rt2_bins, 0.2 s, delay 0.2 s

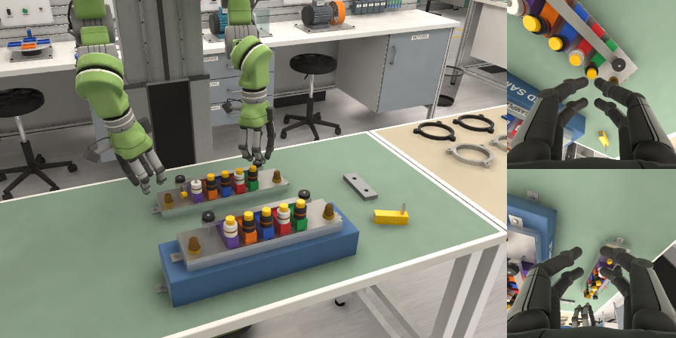R 445 -156 168, -9 23 -97, -94 -35 0, 26, tips 18 -21 147, 18 21 146, -18 21 147, -18 -21 147. L 374 134 132, 6 5 -100, -64 76 0, 8, tips 18 11 146, 18 -13 147, -18 -13 147, -18 12 146. Base. Camera 1269 -233 680, -79 31 -52, 37 93 0

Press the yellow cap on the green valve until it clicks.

0 128 128 128 128 128 128 203 128 128 128 128 128 128 128 128 128 128 128 128 128 128 126 127 128 128 249 128 128 128 128 128 128 128 128 128 128 128 128 128 128 128
